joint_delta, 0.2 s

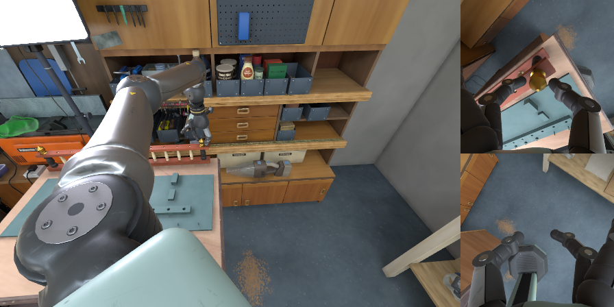R joints 112 46 -113 126 -71 -16 -102, 533 -204 220, 43 -1 -90, -2 -100 0, 40, tips 0 -30 145, 23 102 129, 0 28 147, -23 103 129. L joints 93 65 -105 45 -81 10 170, 491 683 137, 0 0 -100, 16 -99 0, 34, tips 0 27 145, 23 -102 129, 0 -24 146, -23 -103 129. Torso joints 929. Base. Head 48 42. Camera 111 64 703, 49 55 -67, 74 -67 0

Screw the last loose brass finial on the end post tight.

R500500500500500500500501t500500500i500500500m500501500r500500500 L500499499498500501494492t500496500i500500500m500504500r500500500 B500500500
